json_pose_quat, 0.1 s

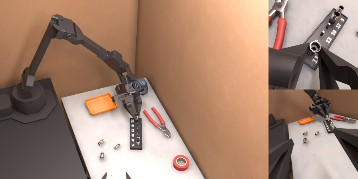R 261 -40 916, 34 94 -10, 94 -33 7, 66. L 453 260 841, 4 -71 -70, -100 -7 1, 15. Camera -40 -870 2215, 28 65 -70, 93 -36 3
{"right": {"position": [0.261, -0.040, 0.916], "rotation": [0.366, -0.594, -0.446, -0.561], "gripper": 0.066}, "left": {"position": [0.453, 0.260, 0.841], "rotation": [0.268, 0.675, -0.628, 0.279], "gripper": 0.015}}

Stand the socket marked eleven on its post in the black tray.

{"left": {"position": [0.455, 0.260, 0.840], "rotation": [0.267, 0.675, -0.628, 0.279], "gripper": 0.005}}
